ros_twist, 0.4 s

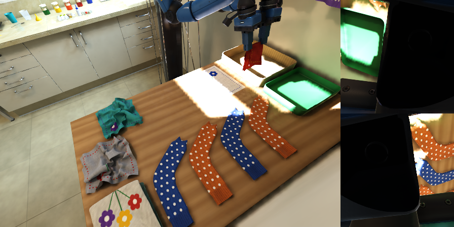R 528 86 216, 30 11 -95, 95 6 31, 2. L 523 175 216, 31 -8 -95, -95 -6 -31, 2. Base. Camera 1004 -476 601, -60 21 -77, 42 90 -8

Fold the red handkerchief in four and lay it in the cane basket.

right_twist: {linear: {x: 0.000, y: 0.000, z: 0.000}, angular: {x: 0.00, y: 0.00, z: 0.00}}
right_gripper: {position: 0.000}
left_twist: {linear: {x: 0.000, y: 0.000, z: 0.000}, angular: {x: 0.00, y: 0.00, z: 0.00}}
left_gripper: {position: 0.000}
cmd_vel: {linear: {x: -0.002, y: 0.040}, angular: {z: 0.000}}
